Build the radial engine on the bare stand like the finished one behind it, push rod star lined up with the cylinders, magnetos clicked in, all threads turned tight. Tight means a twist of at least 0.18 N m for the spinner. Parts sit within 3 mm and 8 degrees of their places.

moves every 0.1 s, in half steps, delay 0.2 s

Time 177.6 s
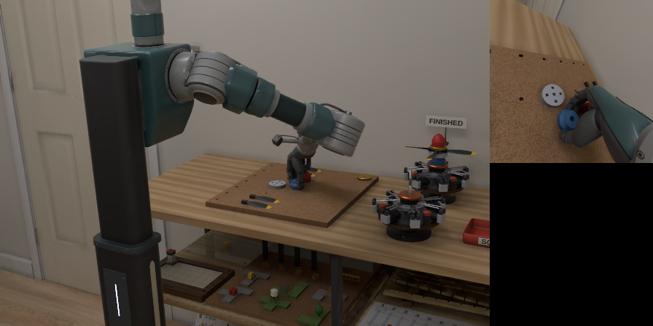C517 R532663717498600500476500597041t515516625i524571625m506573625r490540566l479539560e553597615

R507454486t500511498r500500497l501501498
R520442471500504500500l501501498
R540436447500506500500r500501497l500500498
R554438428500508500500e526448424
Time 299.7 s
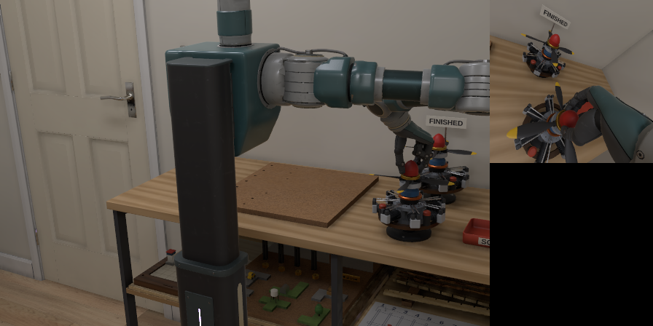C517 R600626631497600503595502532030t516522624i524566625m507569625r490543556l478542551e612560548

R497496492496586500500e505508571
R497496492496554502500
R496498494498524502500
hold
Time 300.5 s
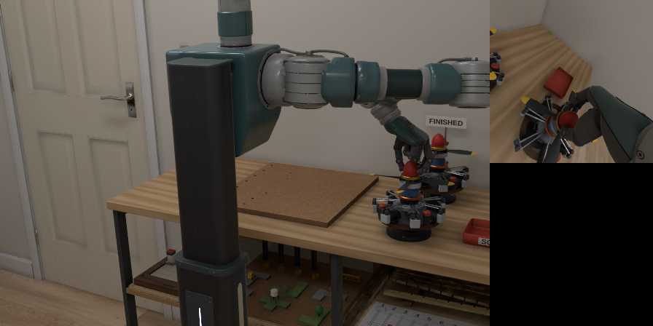C517 R601626630499600502587502450030t516521624i524565625m507568625r490543556l478542551e615563570

hold
Rt498514497i499495499m500495499
R496498496500496502500t499505499i500498499m500498499
R496498494498492504500t500499500i500501500m500501500
R494498494498484504500t500499500
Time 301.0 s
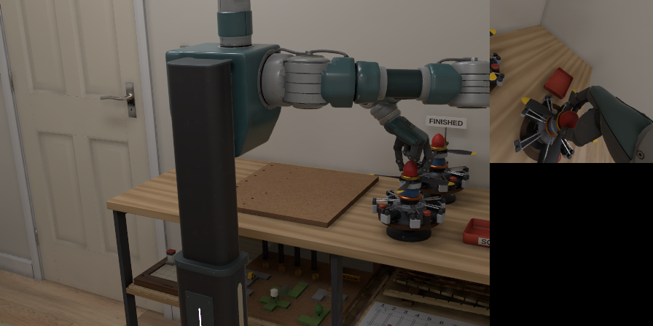C517 R601626631500600503586502450030t516521624i524565625m507568625r490543556l478542551e615563570

R494498496500476502500t499499500i500502500m500502500
R494500498500456502500t499499500i500503500m500503500
R494500500500434500500t499496500i500506500m500506500r500500501l500500501
R496500502502410500500i500508500r500498504l500498504
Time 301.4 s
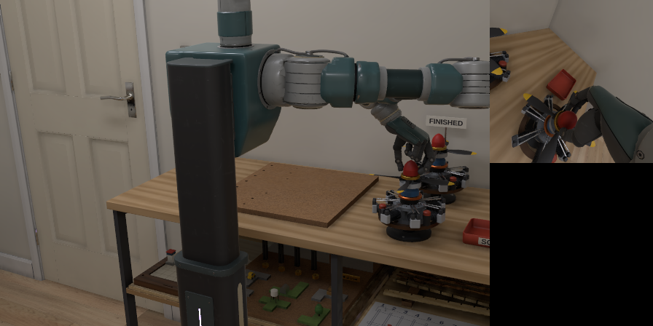C517 R601626630498600502592502462035t517518625i524567625m507570625r490543556l478542551e615562568

R496500502502392500500t499498500m500504500r500499503l500499503
R494500500502382500500t499502500r500498506l500499504
R494500502502380500500r500500504l500500503
R494498502502388500500i499501500r500500504l500500503
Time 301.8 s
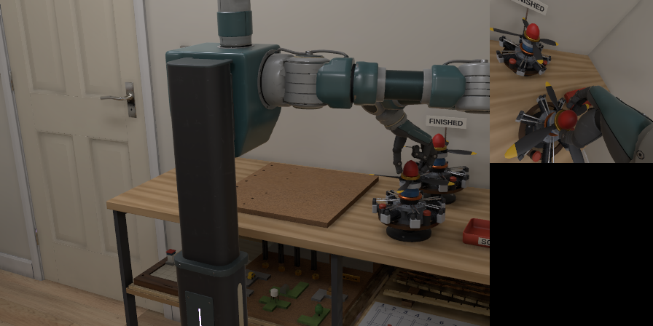C517 R600626630497600501596502526045t516515625i524575625m507576625r490541559l478541554e613561553

R494498502504398500500r500500502l501500502
R496500502504408500500r500500502
R498498500504418500500r500500502l501500501
R498498500504424502500
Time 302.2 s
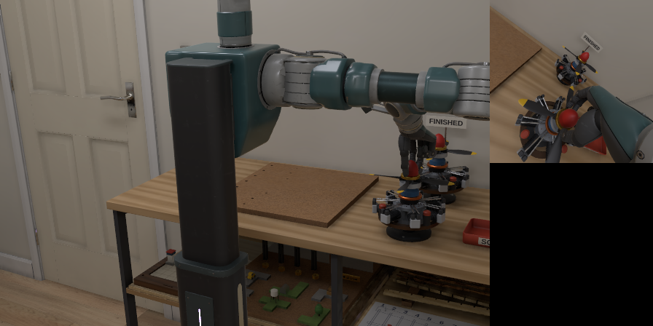C517 R599626630497600500551502586044t515517625i523576625m507576625r490541564l478540557e606559532

R498498500502426502500r500499501l500499501
R498498502502428500500
R496498502502428500500
R496498500502426500500l501500501
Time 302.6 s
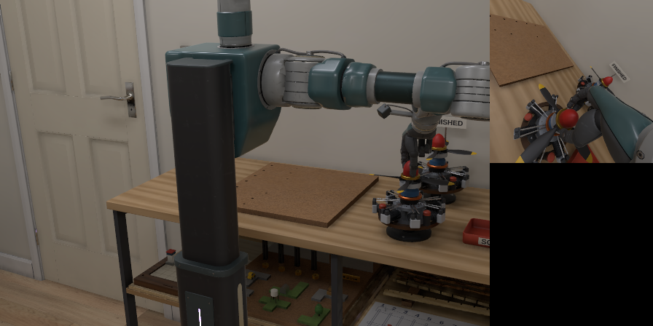C517 R599626630497600500506501600044t515517625i523576625m507576625r490541566l478540558e603558527

R496500500502418500500
R496500500502408500500
R496498500502398500500
R496498498502388500500
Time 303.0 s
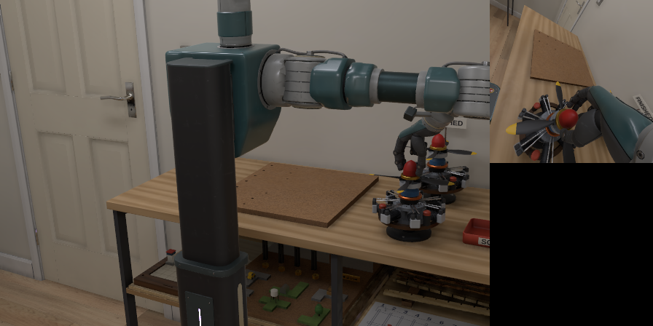C517 R600626630498600500448499585044t515517625i523576625m507576625r490540566l479539559e606559532

R496498498502382500500e533496597
R498498496502380500500
R500496498502378498500
R498502496500378498500e514500599
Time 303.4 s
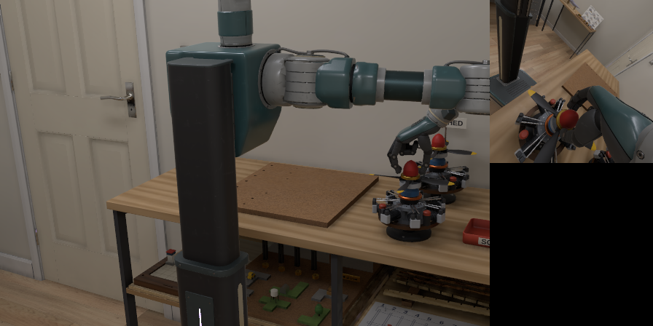C517 R600626630498600500403498523044t515517625i523576625m507576625r490540566l479540560e612561548

R498500496500380498500
R502498496500380498500
R500498496502386498500
R500498498500406498500e499490542
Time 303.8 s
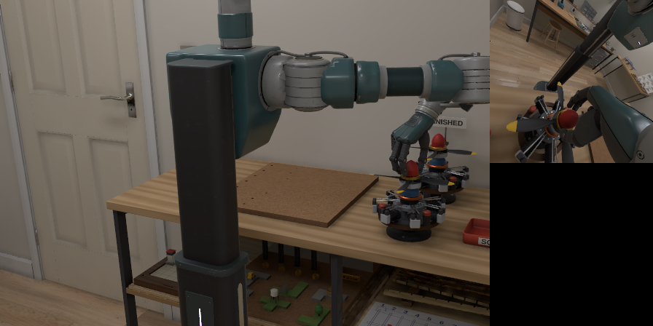C517 R600626630498600501418499442044t515517625i523576625m507576625r490540566l479540560e615560567

R500498498500436496500
R498498500500468498500
hold
R498500498
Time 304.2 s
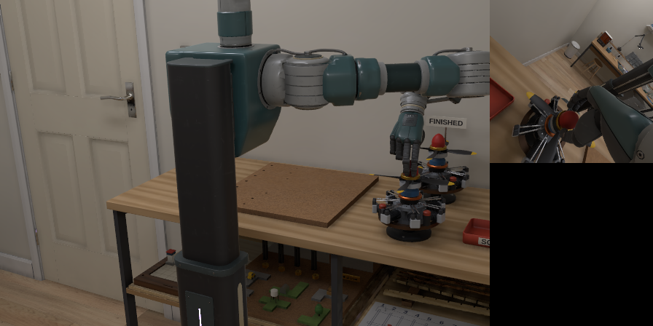C517 R601626629499600501464501407044t515517625i523576625m507576625r490540566l479540560e615558577

hold
Rt500505500i500496500m500496500
R498498500500504498500t500506500i500495500
R498498500500508498500m500496500
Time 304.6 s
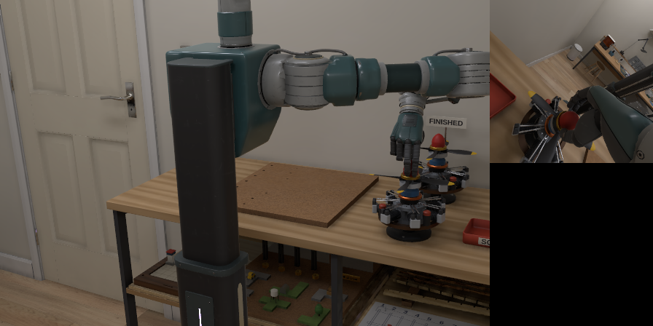C517 R601626629498600501466500406044t515518625i523576625m507576625r490540566l479540560e615559577

R498500500500510500500t500500499i500496500m500496500
R496500498500512500500i500496500m500496500
R496498498500518500500t500499500i500496500m500496500
R496498500500530500500i500496500m500501500
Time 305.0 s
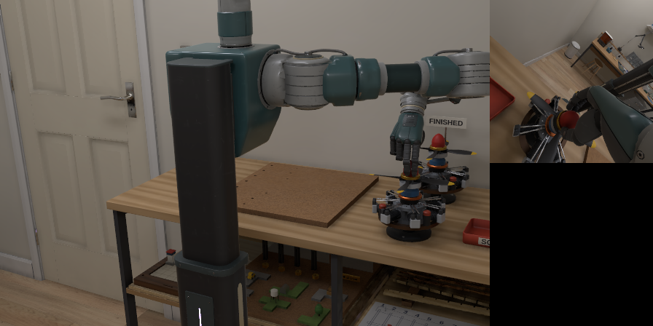C517 R601626630499600501461501408035t515521625i523571625m507571625r490540566l479540560e615559577

R496500500500552500500i500496500
R496500502500576500500i500495500
R496498502498598500500t501505499i500499499m500497499e500502446
R494500502498612500500t501511498i499496499m499494499r500501498l500500498
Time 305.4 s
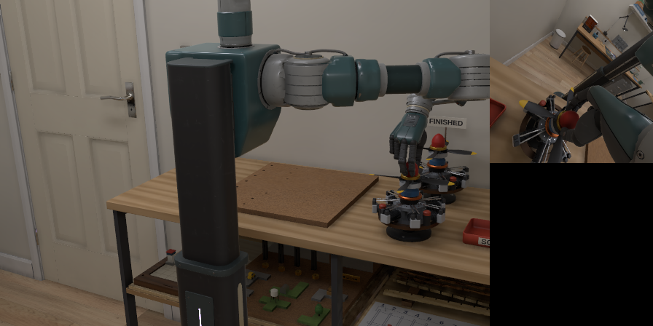C517 R601626629499600501436500423034t515520625i524566626m507571625r490540566l479540560e615560574

R494500504500618500500t501516497i499494498m499491498r500500497
R496498504500620500500t501516496i498491497m499490497r500500497l501500497e489496407
R496498506500620500500r500500497
R498500506500620500500t500514497r500500497l501501498
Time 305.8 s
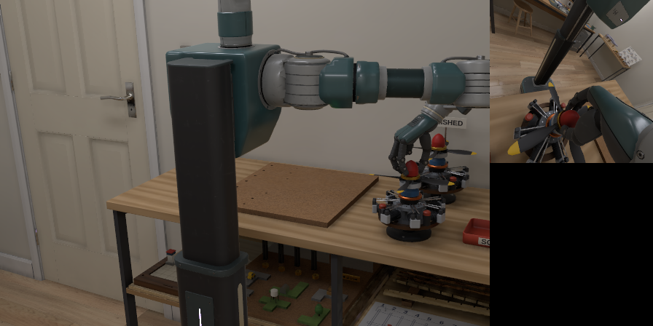C517 R600626629499600500400499491030t516524624i524566625m506571625r490540564l479540558e614560561

R498500506500620500500t498514497m500491497r500500497l500500498
R500498506500614498500r500500497l500500498
R502498504500602498500
R502498504500590498500i499492498r500501497l500501498
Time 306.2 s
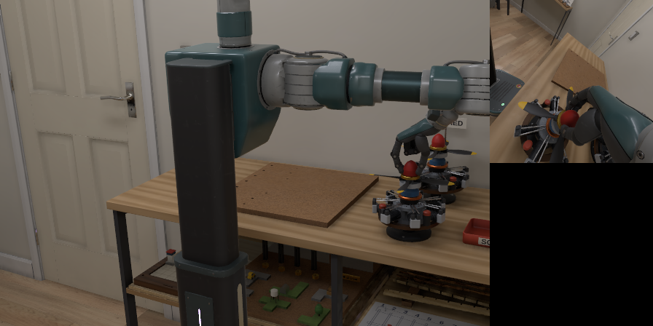C517 R599626630497600499427499568029t517523624i524566625m506570625r490540560l479540555e610559541

R502498504500582498500
R504498504500578498500
R504500502500574498500t497515496r500501499l500501498
R502500500498572498500
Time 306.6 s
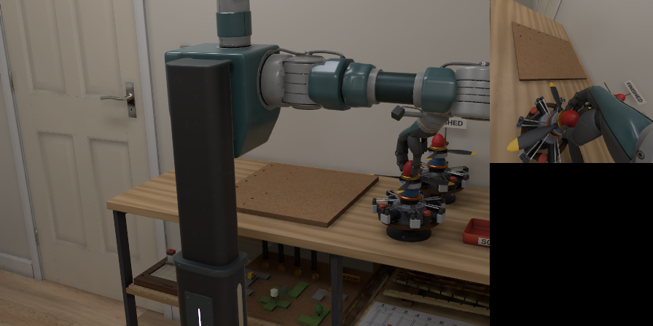C517 R599626630497600500482500598029t516523624i524565625m506570625r490541557l478541553e604558529

R504500500498574498500
R504498500498576498500r500501499
R504498498498580496500
R506498498496592496500
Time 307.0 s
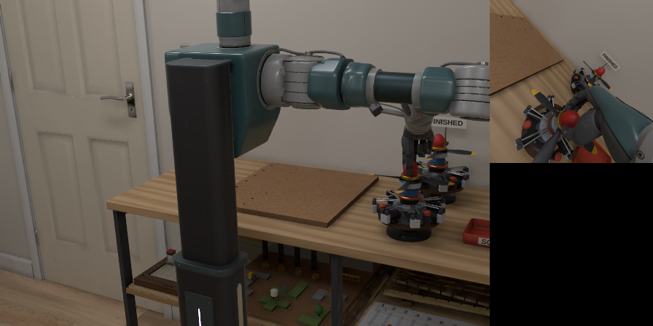C517 R599626631496600501533501594029t515523624i524565625m506570625r490542557l478542551e603558527

R506498496496604498500e538508579
R506498494496614498500
R505498492496618498500e539506619
R505498492494620498500e530510627
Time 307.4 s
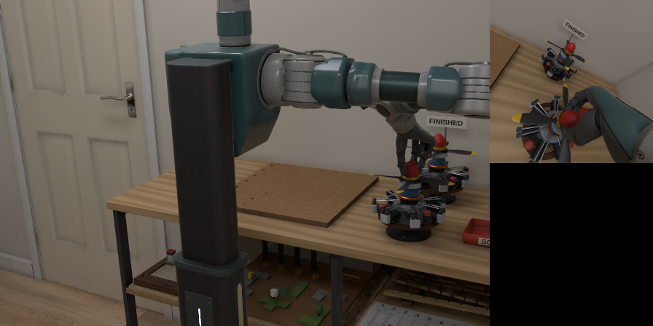C517 R599627631495600502584503554029t515523624i524565625m506570625r490542556l478542551e608560537

R503496490494618498500e519508620
R501496490494602498500e509512593
R499496490494578498500e503508564
R497496490496544500500
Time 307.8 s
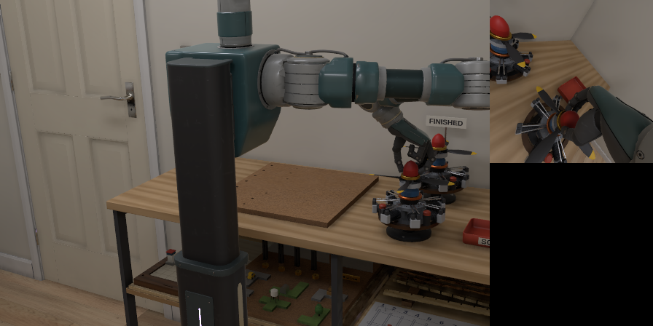C517 R601627631497600504597504475029t515522624i524565625m506569625r490542556l478542551e614562561

R497496490496518500500
hold
Rt498517496i498494498m500494498r499501500
R496498498500500500500
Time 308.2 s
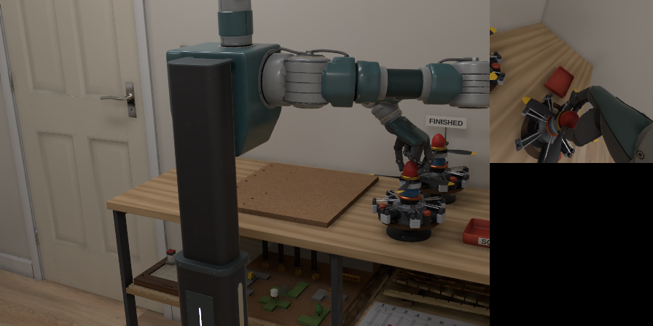C517 R601627631498600503586504449030t516522624i524564625m506568625r490542556l478542551e615563569

hold
hold
hold
R496498500500500500500
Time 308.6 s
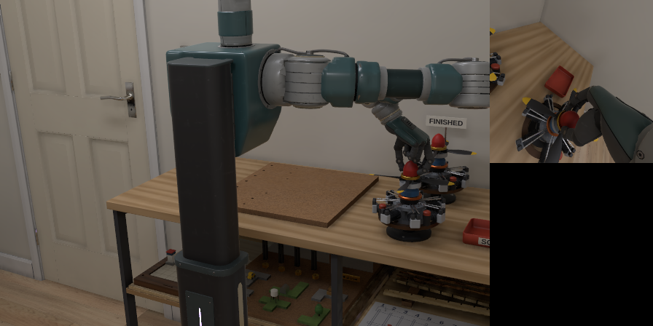C517 R601627631497600504586504449030t515522624i524565625m506569625r490543556l478542551e615563569

hold
hold
hold
hold
R496498500500500500500
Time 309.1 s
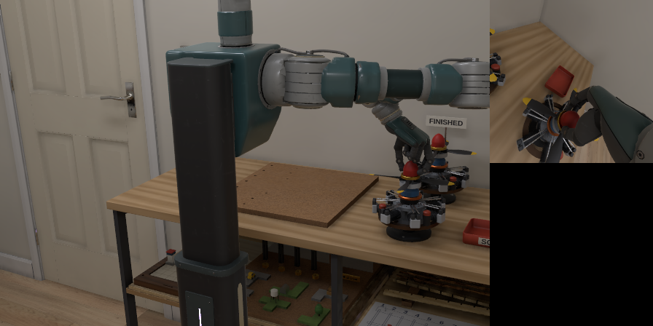C517 R601627631497600505585505448030t514523624i524565625m506570625r490543556l478542551e615563570

hold
hold
hold
R496498494496494500500t500509498i499496499m500495499
R497496490494486498500t500502500i500499500m500499500
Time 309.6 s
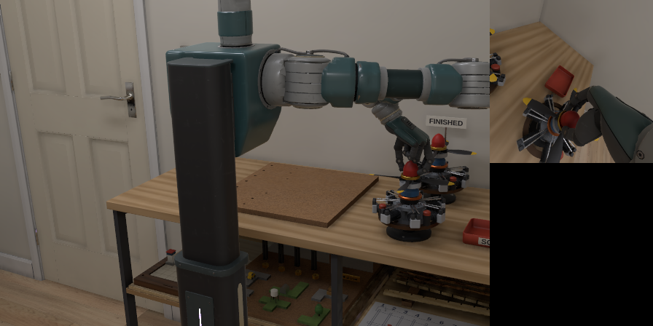C517 R601627631497600505585505448029t514523624i524565625m506570625r490543556l478542551e615563570

R495496490494480498500t500499500i500501500m500501500
R495496492498474500500t499499500i500502500m500502500
R496498494500454500500t498499500i500502500m500503500
R498498498502432500500t498499500i500502500m500503500
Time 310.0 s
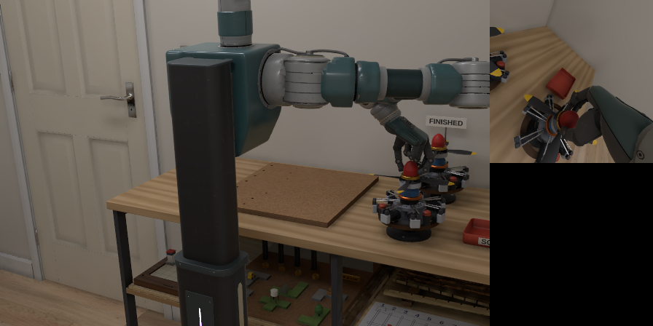C517 R601627631498600502590502457033t516521624i524567625m506571625r490543556l478542551e615563569

R498498500502408500500t499496500i500507500m500504500r500499502l500499502
R496498502502390498500i499508500r500497504l500499503
R496498502502380498500t501498499i500505500r500498507l501498506
R494500502502378498500t501500500i500502500l501499504
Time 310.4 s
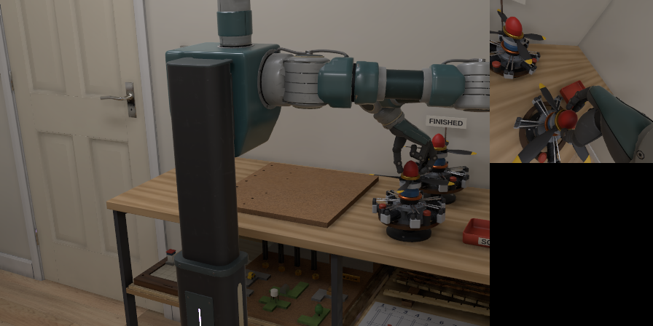C517 R600627630497600501600503507041t514518625i524572625m506575625r490542557l478541552e614562558

R496498502502388498500t501501500r500500504l500500503
R496498500504398498500l500500502
R498498500504408500500r500500502
R498498500504418500500
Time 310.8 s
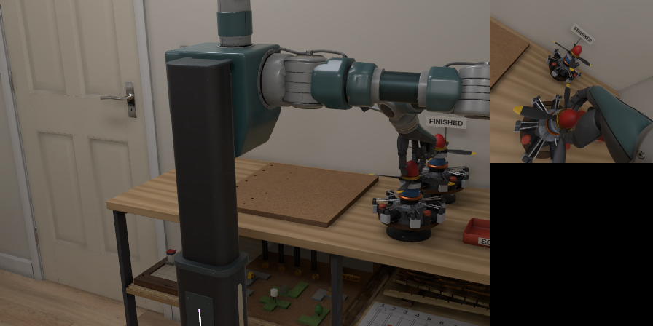C517 R600627631497600500564502577044t515517624i524576625m506576625r490540564l478540557e607559535

R498498502504424500500l501500501
R498498500504426500500r500500501
R498496500502426500500
R498498500502426498500l500499501
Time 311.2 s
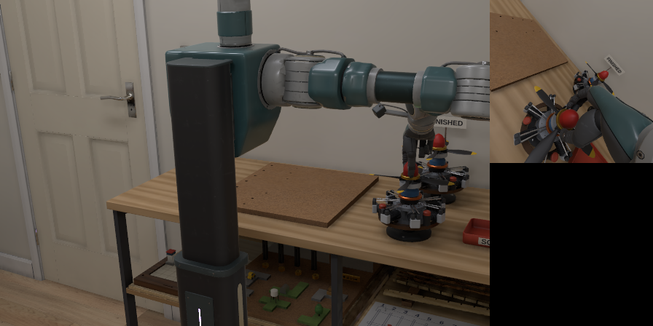C517 R599627631497600500511500599044t515517624i524576625m506576625r490541565l478540559e603558527

R496498502502426500500
R496500500502418500500
R496498498502408500500
R496500498502396500500
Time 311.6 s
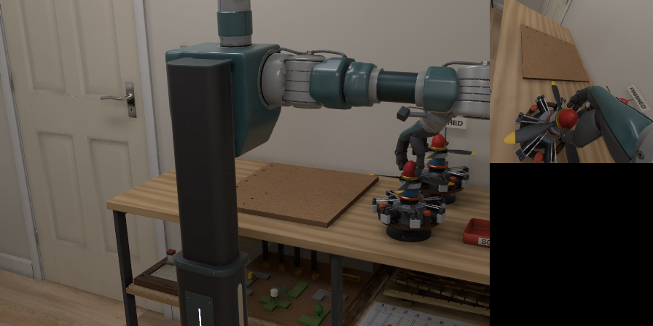C517 R600626631497600500461499592044t515517624i524576625m506576625r490540566l478539560e605558530

R496498498502388500500
R496498500502382500500e533496599
R498498498502380498500
R500496498502378498500
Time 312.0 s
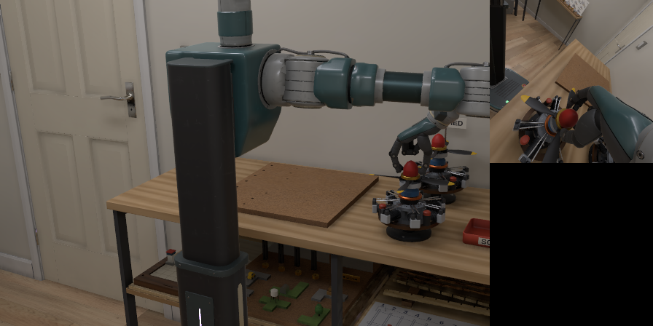C517 R600626630498600500409498541044t515517624i524576625m506576625r490540566l478539560e611561544

R498500494500378498500e513498595
R498500496500378498500
R500498496500378498500
R500498496500390498500
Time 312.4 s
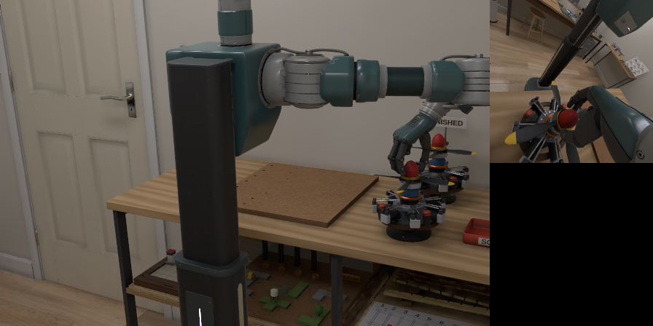C517 R600626630498600501409499458044t515517624i524576625m506576625r490540566l478539560e615560564

R500498496500410498500e499492542
R498500498500438498500
R498500500500470498500
hold
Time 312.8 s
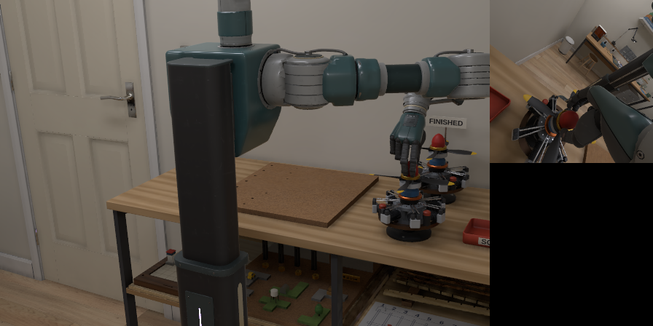C517 R601626629498600501459500409044t515517624i524576625m506576625r490540566l478539560e615559576

hold
hold
R496498498500504498500t500505500i500495500m500496500
R496498498500506500500
R496498500500508500500t500505500i500495500m500496500
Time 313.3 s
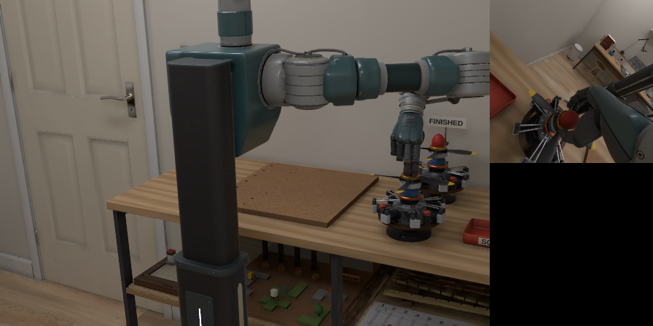C517 R601627629499600501465500406044t515517624i524576625m506576625r490540566l478539560e615559577

R498498500500510500500t500499500i500496500m500496500
R496498498500516500500i500496500m500496500
R496500498500526500500i500496500m500501500
R496500500500546500500i500496500m500501500
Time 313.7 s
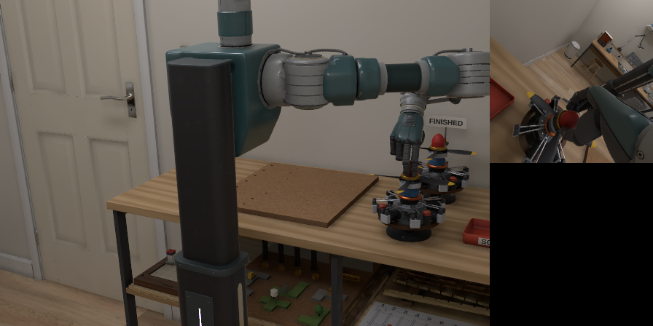C517 R601626630499600501461500408035t515521624i524570625m506571625r490540566l478539560e615559577

R496500502498568500500i500496500
R496500500498592500500t501505500i499499500m500498500
R494500502500610500500t501512498i499495499m500494499r500500498l501501498e499500434
R494498504500618500500t502519495i498491497m500491497r500500497
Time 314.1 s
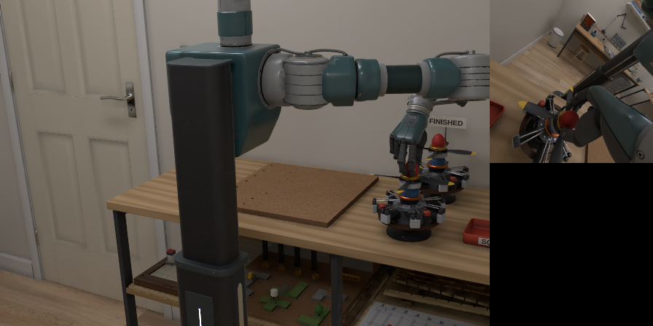C517 R601626629499600501434500425035t515519624i524566626m506571625r490540566l478539560e615560573

R496498504500618500500t501520495i498489497m500490497l501501497
R496500506498618500500t500520495i498487496m500488496r500500497
R496498506498620500500r500500497l500500498
R498498506500620498500r500500497l500500498
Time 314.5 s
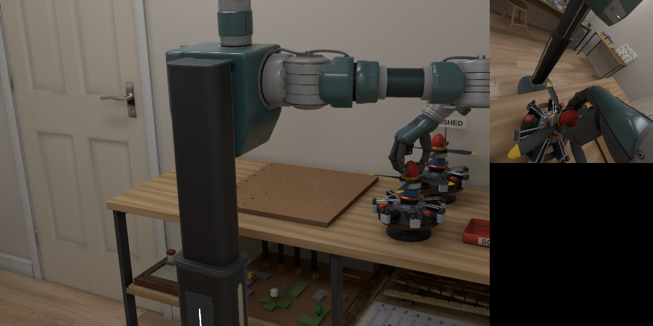C517 R600627629499600500400499495029t516524624i524567625m506570625r490540564l479540557e614560558

R500500506500618498500i497488497r500500497l500500498
R500498504500606498500
R502498504500594498500r500501497l500501498
R502500504500584498500
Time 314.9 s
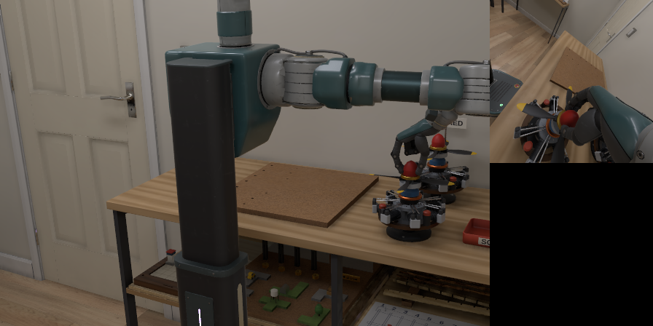C517 R599626630498600499430499571029t517524624i525566625m507569625r490540560l479540555e609559538

R502498502500578498500
R502500502500574498500t499521494i498489497m499490497r500501498l500501498
R502500500498574498500
R502500500498574498500
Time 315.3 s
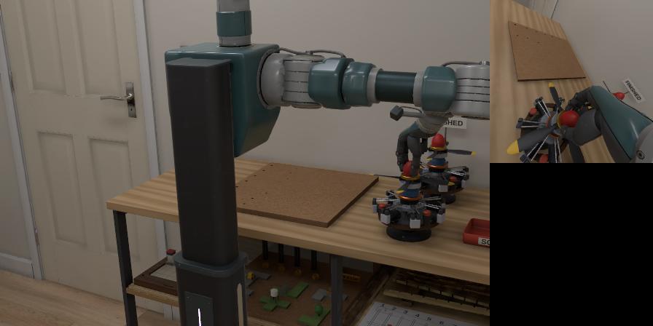C517 R599626631496600500484500599029t516523624i524565626m507569625r490541558l478541553e604558528

R504500500498576498500
R504498498498578498500
R504498498496588498500
R504498496496600498500e535510571
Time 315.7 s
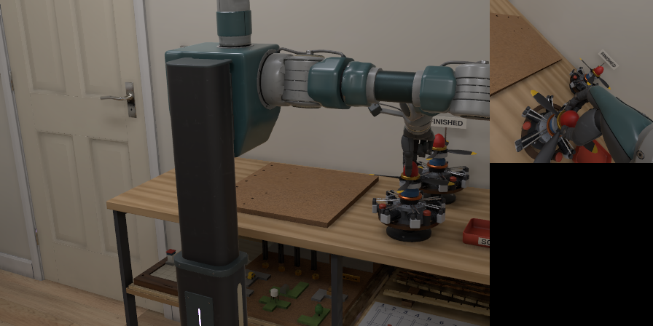C517 R599627631496600501529500596029t516523624i524565626m506569625r490542556l478542551e604558528

R504498496496610498500
R504498494496616498500e541506617
R503498492494620498500
R503496492494622500500
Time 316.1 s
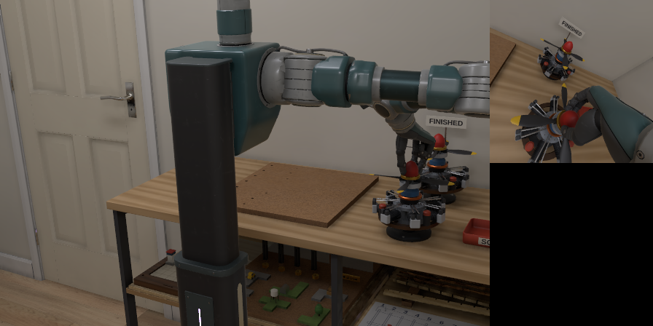C517 R599627631496600502581502559029t516523624i524565626m506569625r490542556l478542551e610560541

R501498490494608500500
R499496490496586500500e505508567
R497496490496554500500
R497496492496524500500
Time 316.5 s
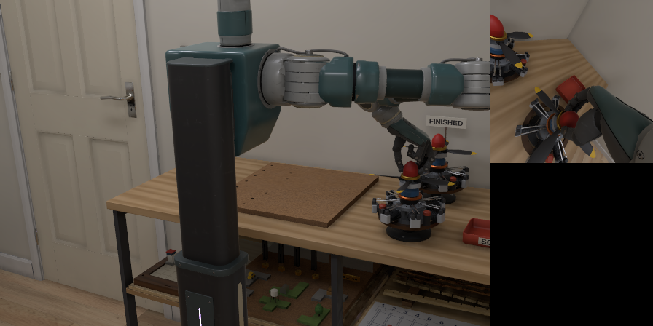C517 R601627631497600503596503472029t515523624i524564626m506568625r490542556l478542551e615562564

hold
R495498492498502500500
hold
hold
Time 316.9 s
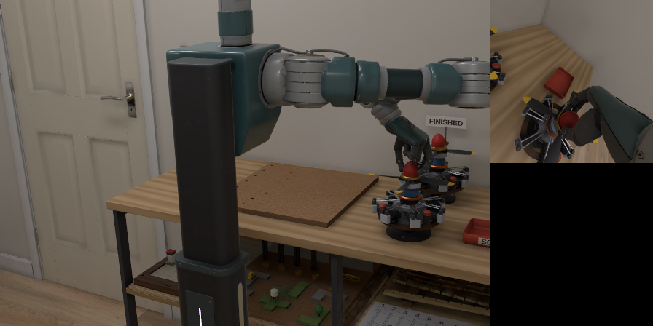C517 R601627631499600503587503450029t514522624i524564626m506568625r490542556l478542551e615563570

R496498498500500500500
hold
Rt503523494i498491497r500501500
hold
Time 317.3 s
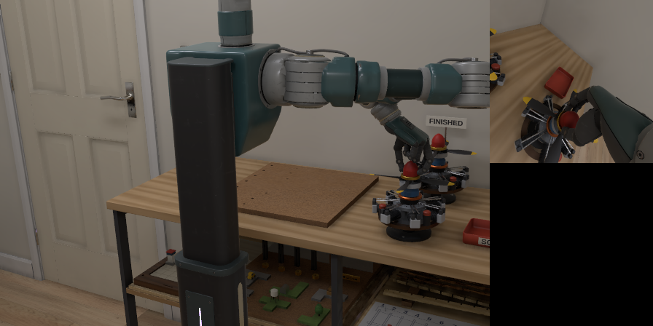C517 R601627631499600503586502450029t513522624i524564625m506568625r490542556l478542551e615563570

hold
R496498500500500500500
Rt505523494
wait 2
R496498500500500500500
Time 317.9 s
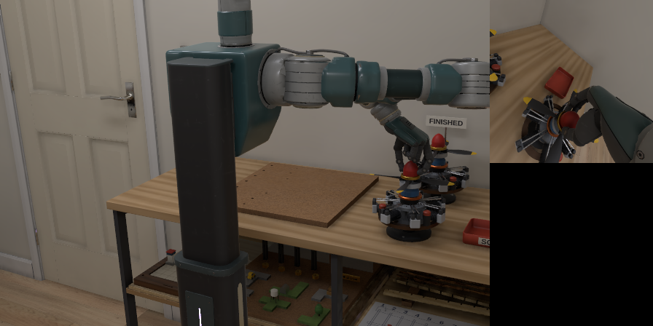C517 R601627631499600504586502449029t513523624i524564625m506568625r490543556l478542551e615563570

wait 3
R496498494498496502500t504517496i498493498m500492497
R495496490496490502500t502506499i499498499m500497499
R495496490496484502500t499500500i500501500m500501500
R497498492498476502500t499499500
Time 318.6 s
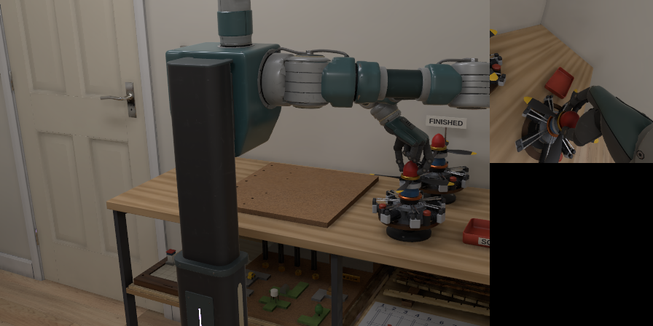C517 R601627631499600504586502450029t513523624i524564625m506569625r490543556l478542551e615563570

R496498494500462500500t498499500i500501500m500502500
R496498496502444500500t498499500i500501500m500503500
R496498498502424500500t498496499i500506499m500506500r500499501l500499501
R496498502502410500500t500495499i499510499m500505500r500499504
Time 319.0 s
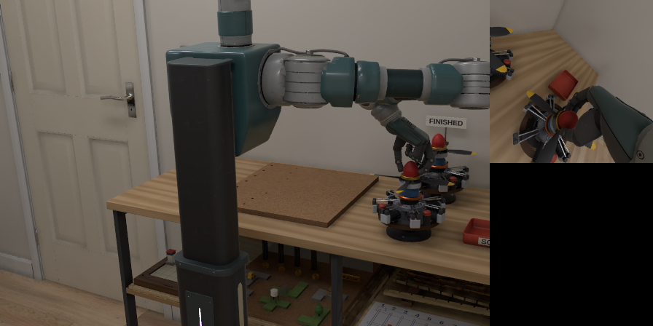C517 R601627630498600502594503466034t515519625i525567626m506570625r490543556l478542551e615562566

R496498502502402498500t501497500l501498505
R496500502502402498500t501501500i499504500r500499507l501499503
R494500502502402498500r500499505l501499505
R494498502502402500500i500499501r500499505
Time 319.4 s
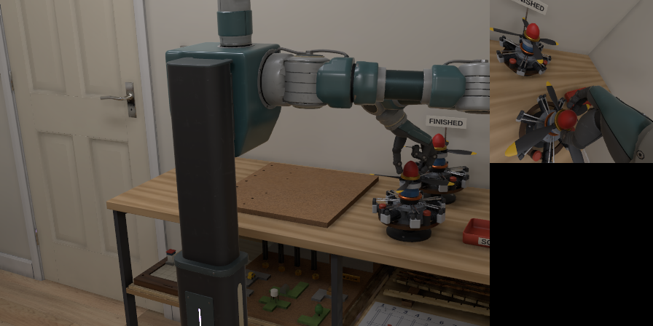C517 R600626630497600501597503524046t514515624i524576625m506576625r490542559l478540553e612561550

R496498500502404500500r500500502l500500504
R498498500502408500500i500499500r500500501l500500502
R498498500504422500500
R498498502504438500500
